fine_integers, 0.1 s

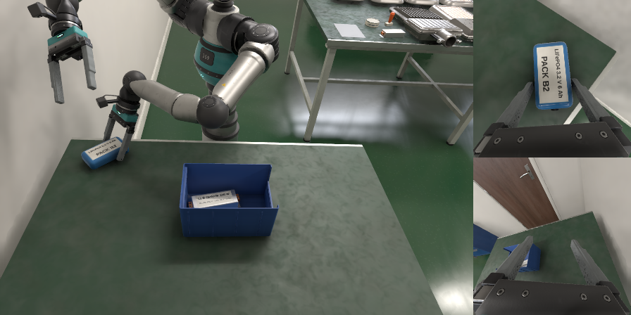R 563 93 328, 41 75 -52, 60 -65 -47, 80. L 467 -22 18, 50 -1 -86, -3 -100 0, 80. Camera 793 753 737, -56 -46 -69, -68 73 7
56329,9266,32809,-21842,-5482,-8563,7982,46700,-2219,1840,30280,-471,8164,8000

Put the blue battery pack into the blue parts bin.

56321,9279,32844,-21841,-5491,-8568,7982,46700,-2219,1839,30267,-467,8171,4000
